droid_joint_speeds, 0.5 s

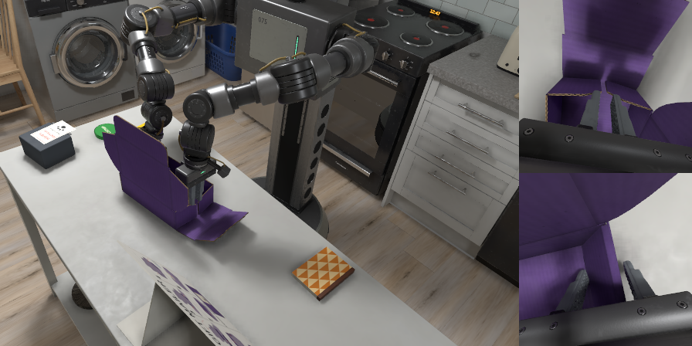R joints 93 10 -115 81 -58 -15 -18, 651 -102 37, 40 1 -92, -2 -100 -1, 55. L joints 100 5 -120 67 -64 17 62, 637 115 75, 8 0 -100, 100 -2 8, 18. Torso joints 676. Camera 1252 735 918, -63 -42 -65, -61 79 8

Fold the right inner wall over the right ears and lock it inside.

[0.00, -0.01, 0.00, -0.01, -0.01, 0.00, 0.00, 0.50, 0.00, 0.00, 0.00, 0.00, 0.00, 0.00, 0.00, 0.83, 0.000]
